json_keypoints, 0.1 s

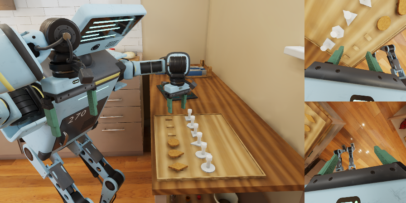R 378 -261 296, 0 0 -100, 0 -100 0, 110. L 435 254 123, 0 1 -100, -48 -88 -1, 68. Base. Camera 784 -570 549, -46 79 -40, 87 50 -2
{"right": {"points": [378.4, -261.0, 415.7, 378.4, -195.9, 295.7, 378.2, -325.9, 295.7]}, "left": {"points": [434.5, 253.3, 243.2, 413.8, 215.4, 122.9, 455.6, 292.6, 123.4]}, "base": [0.0, 0.0, 0.000]}

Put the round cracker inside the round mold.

{"right": {"points": [378.2, -261.0, 415.7, 378.3, -195.9, 295.8, 378.1, -325.9, 295.7]}, "left": {"points": [451.0, 202.4, 238.7, 430.2, 164.5, 118.4, 472.5, 241.4, 118.9]}, "base": [0.2, -0.1, 0.000]}
